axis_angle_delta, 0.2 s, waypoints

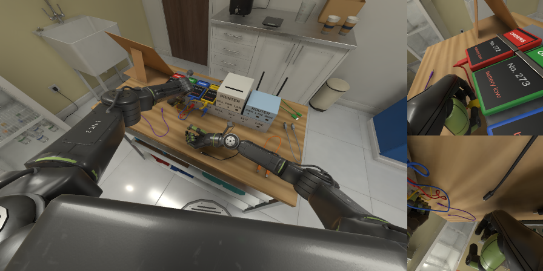R 447 138 91, 24 91 35, 1 35 -93, 10, tips 17 29 106, 18 64 108, 6 43 74, -10 40 66, -21 39 60. L 678 228 26, 26 -13 -96, -23 -97 7, 2, tips 14 -34 106, 19 -58 108, 7 -45 63, -10 -43 56, -22 -42 51. Base. Head 7 57. Camera 91 10 603, 54 7 -84, 12 -99 0

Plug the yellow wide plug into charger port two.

right position: 0.1 0.0 0.0; gripper: 1.0; thumb: 0.0 0.0 0.0; index: 0.0 0.0 0.0; middle: 0.0 0.0 0.0; ring: 0.0 0.0 0.0; little: 0.0 0.0 0.0
left position: 0.5 -0.4 0.3; rotation: 0.25 0.36 0.90 1.7; gripper: 0.0; thumb: 0.6 -2.0 -1.2; index: 0.4 2.0 -1.4; middle: 0.0 0.0 0.0; ring: 0.0 0.0 0.0; little: 0.0 0.0 0.0
base: 0.0 0.0 0.0
